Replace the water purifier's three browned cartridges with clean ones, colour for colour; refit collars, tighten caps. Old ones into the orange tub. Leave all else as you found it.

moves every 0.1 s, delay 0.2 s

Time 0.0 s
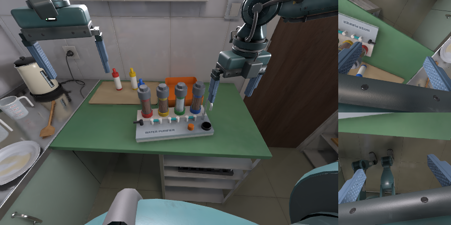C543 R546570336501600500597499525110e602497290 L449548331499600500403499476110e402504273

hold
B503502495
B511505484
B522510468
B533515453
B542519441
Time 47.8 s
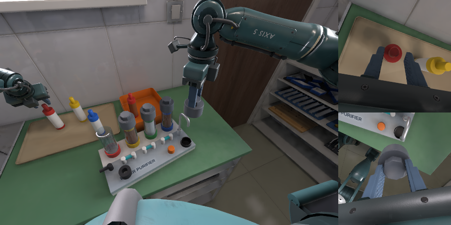C543 R521574336500600500546500589037e592534318 L364607374471583548586500552036e388542275

hold
L500500500500500500464
hold
hold
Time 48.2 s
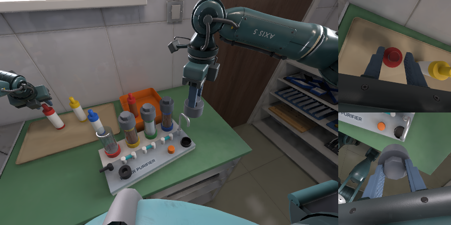C543 R521574336500600500546500589037e592534318 L363610376471583548586500552036e390544277

hold
hold
hold
L500498500
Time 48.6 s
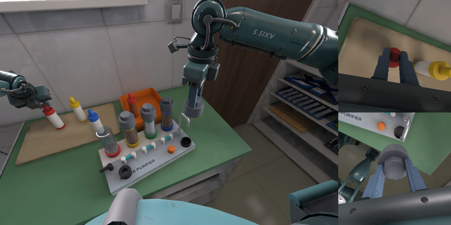C543 R521574336500600500546500589037e592534318 L363610376471583548586500552017e390544277

L501486499
L504472498
L515462493
L527460487
L536464482
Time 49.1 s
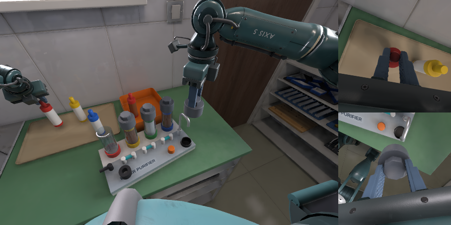C543 R521574336500600500546500589037e592534318 L365602375471583548586500552017e389541276

L541470480
L544475478e495476485
L545478478500499499500e498477487
L546479477e500480490
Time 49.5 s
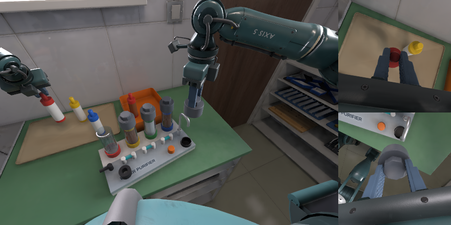C543 R521574336500600500546500589037e592534318 L380588367471583548586500552017e384528268

L547479477e502481492
L546480477e504482494
L546480477e506483497
L547480478e508482499
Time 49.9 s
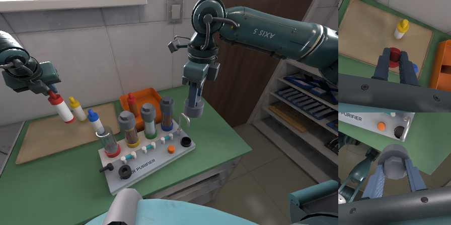C543 R521574336500600500546500589037e592534318 L399578357471583548585500552017e384519263

L547479478
L547480477
L547481476
L547483476
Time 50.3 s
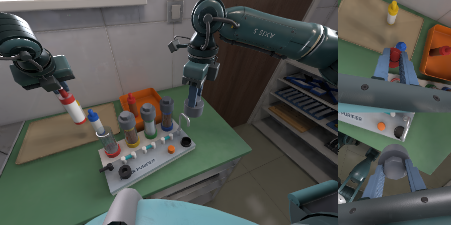C543 R521574336500600500546500589037e592534318 L419570347471583547585500553017e387511263

L546486477
L538496482e518486508
L527504487
L514506493
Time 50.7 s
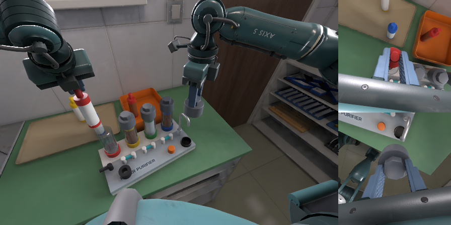C543 R521574336500600500546500589037e592534318 L438563336470583547585500553017e394504265

L505502497
hold
hold
L499506501
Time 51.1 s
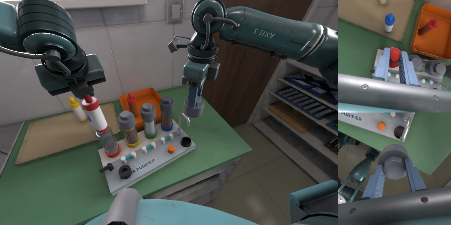C543 R521574336500600500546500589037e592534318 L444565334471583547585500553017e398502268

L498512501501500500500
L499516501
L500517500
L501525500
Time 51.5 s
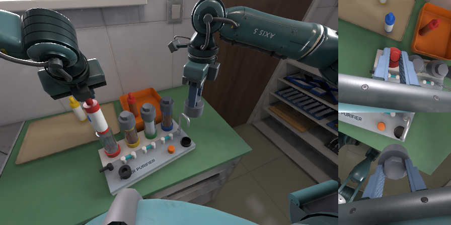C543 R521574336500600500546500589037e592534318 L443568334471583548585500553017e398503268

L500534500
L500539500e502514513
L500539500e503515513
L500536500e503516512
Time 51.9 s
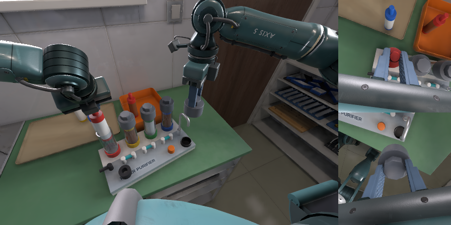C543 R521574336500600500546500589037e592534318 L443581334471583548585500553017e398508272

L500530499e504515511
L500517499
hold
L500500500
